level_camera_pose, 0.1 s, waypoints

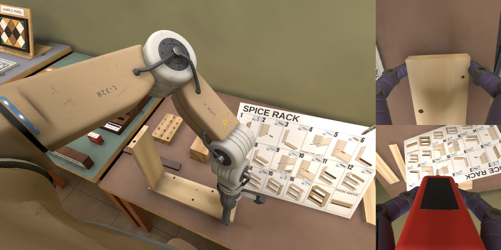R 348 175 213, 12 97 22, -80 -3 60, 34, tips 0 -26 145, 0 25 146. L 133 602 190, 16 98 -7, -39 0 -92, 72, tips 0 45 146, 0 -44 146. Base. Camera 643, 0 74 67, 100 0 0
R587544303512597522420497560034t500500500i500500500 L533650297516598493461500408072t500500500i500500500 B500500500

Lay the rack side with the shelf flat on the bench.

R587544303512597522420497560020t500540480i500448465 L531656298516598493460500408058t500455486i500561473 B500500499
